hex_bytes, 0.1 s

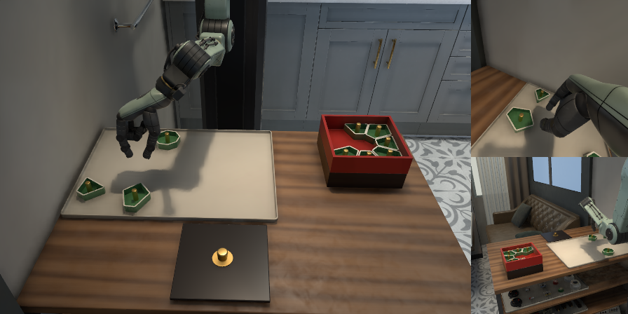R -240 598 781, -7 96 -27, -100 -6 6, 11, tips 20 35 149, 21 77 151, 8 53 89, -13 48 79. Camera 707, 0 62 79, 100 0 0

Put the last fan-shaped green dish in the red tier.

8498BA8327B98028E9E70800800800800800800800800800800800800
